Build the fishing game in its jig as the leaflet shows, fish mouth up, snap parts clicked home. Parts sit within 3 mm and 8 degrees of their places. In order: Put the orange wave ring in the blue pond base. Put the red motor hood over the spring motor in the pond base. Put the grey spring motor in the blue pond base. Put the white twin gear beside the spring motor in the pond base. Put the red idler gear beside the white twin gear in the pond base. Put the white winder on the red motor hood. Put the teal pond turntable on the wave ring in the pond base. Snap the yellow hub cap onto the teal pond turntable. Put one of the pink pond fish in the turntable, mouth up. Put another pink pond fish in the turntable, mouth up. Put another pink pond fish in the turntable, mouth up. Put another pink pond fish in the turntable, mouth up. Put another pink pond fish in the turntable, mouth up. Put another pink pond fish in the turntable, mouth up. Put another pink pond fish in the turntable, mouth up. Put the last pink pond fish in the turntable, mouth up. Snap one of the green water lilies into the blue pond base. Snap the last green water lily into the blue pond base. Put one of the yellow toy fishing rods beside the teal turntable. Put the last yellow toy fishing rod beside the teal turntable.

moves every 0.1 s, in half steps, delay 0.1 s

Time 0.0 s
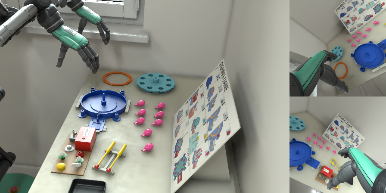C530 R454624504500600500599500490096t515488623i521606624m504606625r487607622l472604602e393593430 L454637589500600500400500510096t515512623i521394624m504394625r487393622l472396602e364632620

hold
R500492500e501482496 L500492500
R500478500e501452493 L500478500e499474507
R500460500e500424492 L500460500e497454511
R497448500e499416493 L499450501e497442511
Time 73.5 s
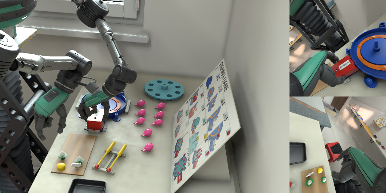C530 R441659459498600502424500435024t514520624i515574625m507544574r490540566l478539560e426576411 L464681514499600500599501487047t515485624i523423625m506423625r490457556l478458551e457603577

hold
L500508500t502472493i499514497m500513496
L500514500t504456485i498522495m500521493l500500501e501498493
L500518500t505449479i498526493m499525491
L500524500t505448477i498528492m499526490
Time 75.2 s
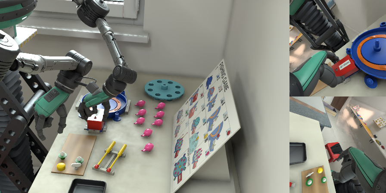C530 R441659459498600502424500435024t514520624i515574625m507544574r490540566l478539560e426576411 L464681514499600500599501488045t516484624i525424625m508424625r490457556l478458551e458602577

hold
hold
hold
Rt500496501i500505501m499500504
Rt500487502i503515502m498505523
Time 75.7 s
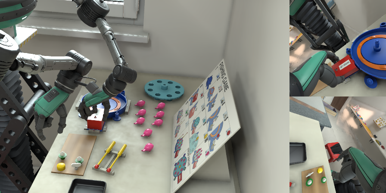C530 R441658459498600502424500435024t514520624i515574625m507544574r490540566l478539560e426575411 L464681514499600500599501488045t516484624i525424625m508424625r490457556l478458551e458602577

Rt500477500i504523500m498525542
Rt501474498i507521499m501548542
Rt501481497i504514498m503549526
Ri504508498m501535507
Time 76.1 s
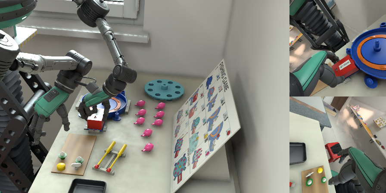C530 R441659459498600502424500435081t515493624i521601626m506578622r490540566l478539560e426575411 L464681514499600500599501488045t516484624i525424625m508424625r490457556l478458551e458602577

Rm500520501
hold
hold
hold
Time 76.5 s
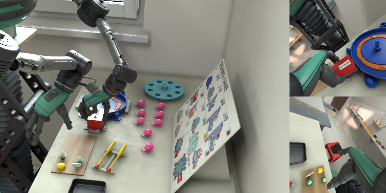C530 R441659459498600502424500435096t515488623i524606624m506606626r490540566l478539560e426575411 L464681514499600500599501488045t516484624i525424625m508424625r490457556l478458551e458602577

R510496499500496500500t500508502i500497501m500497500 L500506500t503458486i497520495m498520493
R520496497500490500500t500514501i500492501m500492499 L500512500t501485498i499507499m499507499
R531512497499472499500t500516501i500488501m500489500 Lt500501500i500499500m501500500
R535530495500452497500t500512500i500488500m500488500 Lt500501500i501499500m501499500
R535540495500438497500t500511500i500489500m500488500 Lt500501500i500498500m500498500
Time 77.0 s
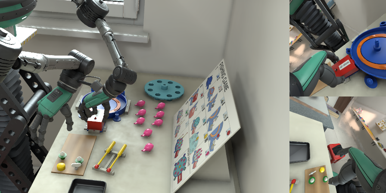C530 R444658459498600501428500431086t515498625i524599626m506601625r490540566l478539560e428575413 L464682514499600500599501488047t516485624i524423625m507423625r490457556l478458551e458603576

R534544494499432499500t500513500i500489500m500488500 Lt500501500i500498500m500498500
R532546496499430499500t500512500i500489500m500488500 Lt500505499i500495500m500495500r500501501l500501501
R530546496500430497500t500511500i500489500m500488500e520500520 Lt499508500i500491500m499491500r500502504
R527546496500434497500t500509500i500488500m500488500 Lt499505500i499494500m499493500l501502503
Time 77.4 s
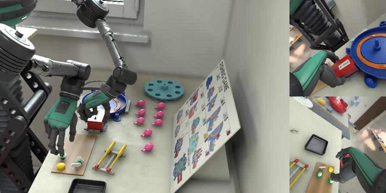C530 R452668458499600500471500404052t515516625i524582626m506583625r490540566l478539560e433577417 L464682514499600500599501488054t516488624i525420625m508420625r490457557l478458552e457603576

R521542496500442497500t500508500i500488500m500488500 L500494500t499501500i499498500m499498500r500503504l501502506
R513530498500458500500t500502499i500498499m500498499r500500499 L501482501t500499500r500501506
R506518500500474500500t500499500i500498500m500499500r499500500 L506468506500498500500t500499500i500501500
R503508500t500499500i500499500m500499500 L517448520500482500500l500500502
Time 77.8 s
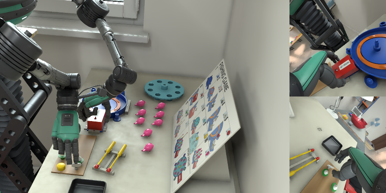C530 R457677457500600500512500401029t515525624i524569625m506570625r490540566l478539560e435577420 L464681514499600500599501487064t515493624i524414625m507414625r490461563l479461557e458602577

R500502500499496499500t500505500i499495500m500496500r500500499l501500499 L534432536500464500500
Rt500501500i500498500m500498500r501500500l501500500 L553436558499448501500l500500501
R499500501500500500500t500502500i500499500m500499500 L567450572499440501500r500500501e499474592
Rt500506498i500497499m500497499r500500498l500500499 L576468580499434501500e491474589
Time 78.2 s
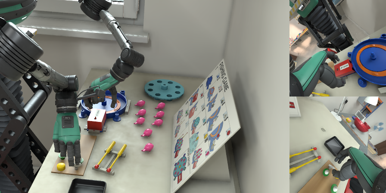C530 R457678457500600499518499402026t515527624i523567625m506568625r490540565l479539559e436577420 L471669521499600500600501510063t515492624i524414625m507414625r490460565l479461559e459599590

R500500500t500501500i500499500m500499500r499500500l499500500 L578476583500432500500
Ri500501500l500500501 L580486584500434500500
Rl500500501 L580490584500434500500
Rr500500501 L578496586500434500500
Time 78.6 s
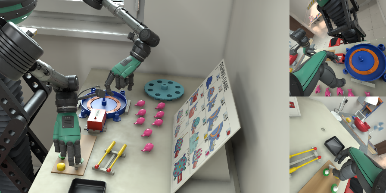C530 R457678457500600499517499402022t515529624i524566625m506567625r490540565l478539559e436577420 L485664536499600499587501550063t515492624i524414625m507414625r490460566l479461559e456594607

Rt500499500 L578498586500434500500
L580502587500434500500
L580504584500434497500
L580508584500434497500e487488527
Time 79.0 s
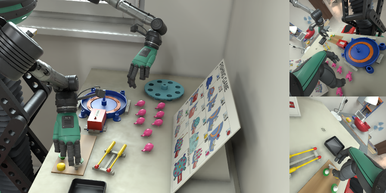C530 R457678457500600499517499402025t515527624i524567625m506567625r490540566l478539560e435577420 L502663553499600499554502584063t515492624i524414625m507414625r490460566l479461559e452592616

L577512584501434499500
L577520584501434499500
L573530580500436497500
L564542569500440497500
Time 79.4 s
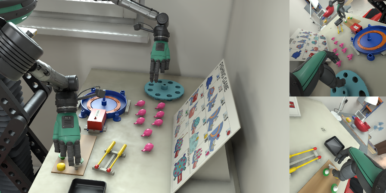C530 R457678457500600499517499402025t515526624i524567625m506567625r490540566l478539560e436577420 L521666573499600499502501600063t515492624i524414625m507414625r490460566l479461559e450591620

L553550555501446499500
L533544532501460499500
L514532514501476499500
L501520501501490499500
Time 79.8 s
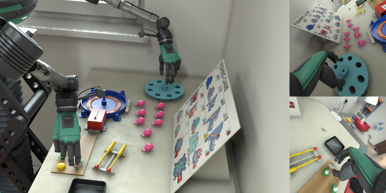C530 R457678457500600499517499402025t515526624i524567625m506567625r490540566l478539560e436577420 L532675586500600499464501593063t515492624i524414625m507414625r490460566l479461559e451594617

L500508497501496499500
L500502497
L500500500500500500500
hold
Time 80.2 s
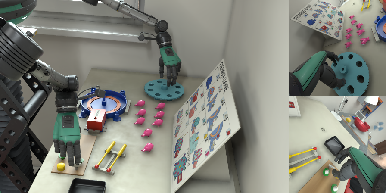C530 R457678457500600499517499402025t515526624i524567625m506567625r490540566l478539560e436577420 L532678586500600500459500591063t515492624i524414625m507414625r490460566l479461559e450595616

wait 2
L499500499
R500506500t500505500i500496500m500496500
R500516500501502501500
R500524500i500496500m500495500
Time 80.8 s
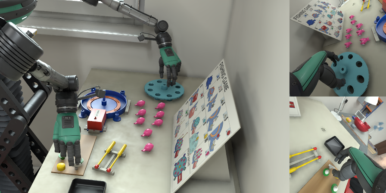C530 R457678457500600499517499402024t515527624i524566625m506566625r490540566l478539560e436577420 L532678586500600500460500591063t515492624i524414625m507414625r490460566l479461559e450595616

R501528501t500504500i500496500m500495500
R500522500t500504500i500496500m500495500
R499512499t500504500i500496500m500495500
R500502500t500504500i500495500m500495500
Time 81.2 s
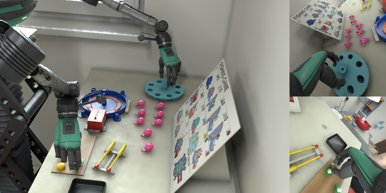C530 R457684457499600500517500401012t515533624i524561625m506560625r490540566l478539560e436580422 L532678586500600500460500591063t515492624i524414625m507414625r490460566l479461559e450595616

Rt500504500i500495500m500495500
Rt500504500i500495500m500495500
Rt500504500i500495500m500495500
R500492500t500501500i500499500m500499500
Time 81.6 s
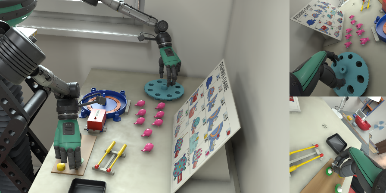C530 R457684457499600500517500401002t515537625i524555626m506554626r490540566l478539560e436581422 L532678586500600500460500591063t515492624i524414625m507414625r490460566l479461559e450595616

R499480501t501513495i498495497m500495496r500500498l501500499
R501458510500494500500t503526489i497489495m499489493r500500497l501500497
R504434524500478500500t504532483i496485493m498485491
R509428545500462500500t504530484r500500497l501500497
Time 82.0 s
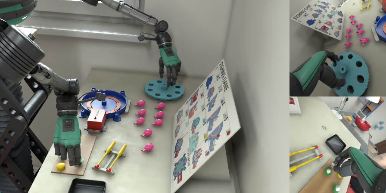C530 R457680458499600500518500402000t516539624i523554625m507553625r490540565l479539559e436578421 L532678586500600500460500591063t515492624i524414625m507414625r490460566l479461559e450595616

R510438569499448499500t503530484i497483492m498484491r500500497
R515454588499438499500t503529485l501500498
R516470597500436500500m498486492r500500497l500500498
R518482602500436500500t503530485i503481492m500488493l500500498
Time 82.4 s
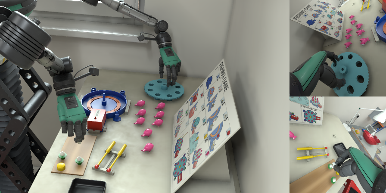C530 R459668468500600500545500411000t516541623i518555625m506551624r490540561l479539556e441571424 L532678586500600500460500591063t515492624i524414625m507414625r490460566l479461559e450595616

R519488603500436500500
R519492603500436500500t502530485i502480491r500501498l500501498
R519494603500438500500t501530485i501482492r500501498
R516500597500440500500
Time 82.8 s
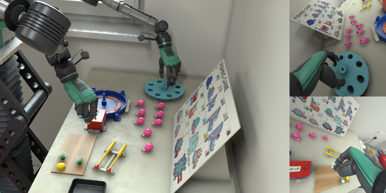C530 R463664492500600499584499446000t517540624i521554625m507551625r490540559l479539553e449569437 L532678586500600500460500591063t515492624i524414625m507414625r490460566l479461559e450595616

R516508586501444501500t500531484i495488494m497484490r500501499l500501499
R512518562503454500500t503531484i494493496m496482489r500501499
R506524531501470499500
R501520507501484499500i496488495r500501499l500501499
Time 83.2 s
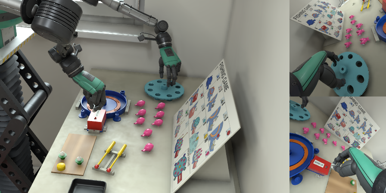C530 R467665510500600498598500483000t514540624i524552625m506553625r490541557l478541552e454568447 L532678586500600500460500591063t515492624i524414625m507414625r490460566l479461559e450595616

R500512500e497508492
R500504497500498500500t504529485i496486494r499501499e496510490
Ri497485493
hold
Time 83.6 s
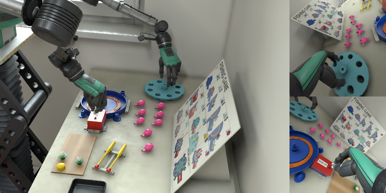C530 R467668511501600499600499490000t515541623i523554625m507553625r490542556l478542551e453569448 L532678586500600500460500591063t515492624i524414625m507414625r490460566l479461559e450595616

hold
R499508501501494496500
R499518504503488491500
R499520504501490493500
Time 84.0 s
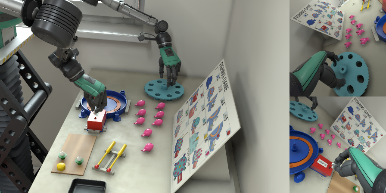C530 R467669512502600499600498492000t515540624i522554625m507553625r490542556l478542551e453570447 L532678586500600500460500591063t515492624i524414625m507414625r490460566l479461559e450595616

R500514503
R500508497
hold
R500500497
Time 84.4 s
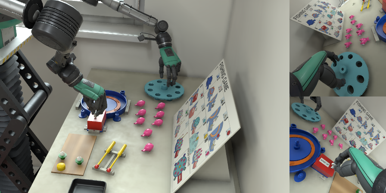C530 R467672512505600499600495496000t515540624i522554625m507553625r490542556l478542551e453572448 L532678586500600500460500591063t515492624i524414625m507414625r490460566l479461559e450595616

R503500500
R504500501
R501500504
R499500504e497508497
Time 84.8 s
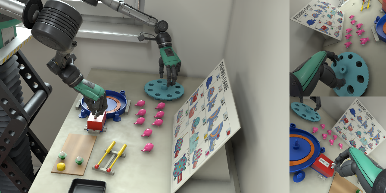C530 R467672512505600499600495496000t515540624i522554625m507553625r490542556l478542551e453572448 L532678586500600500460500591063t515492624i524414625m507414625r490460566l479461559e450595616

R499498504e494514492
R497498503e491516489
R496500501e493514490
R496500499e494508492
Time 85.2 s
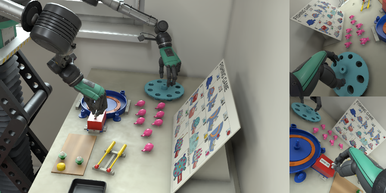C530 R467672513505600499600495496000t515540624i522554625m507553625r490542556l478542551e452574447 L532678586500600500460500591063t515492624i524414625m507414625r490460566l479461559e450595616

R496502496
R499500496
R499500496
R501502499
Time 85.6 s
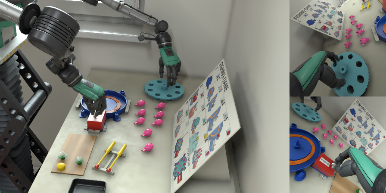C530 R466673512505600499600495496000t515540624i522554625m507553625r490542556l478542551e451575446 L532678586500600500460500591063t515492624i524414625m507414625r490460566l479461559e450595616

R503502500
R501502501
hold
hold
